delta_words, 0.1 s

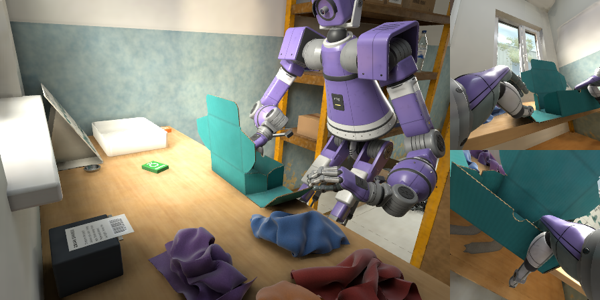R 91 414 976, -17 98 -10, -81 -20 -56, 96, tips 15 -16 121, 21 110 122, 4 111 123, -13 111 119. L 266 355 750, -84 38 40, 50 82 28, 31, tips 15 -24 124, 21 -70 125, 4 -70 125, -12 -71 122. Base. Camera 1155, 1 33 94, 100 -2 0

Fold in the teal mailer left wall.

R right 3 down 11 away 3 tipaway 2 tipright 3t500500500i500499500m500480504r500500501 L down 23 near 6 tipaway 4 ccw 8 tipleft 1 close 1t500500500m500499500 B500500500
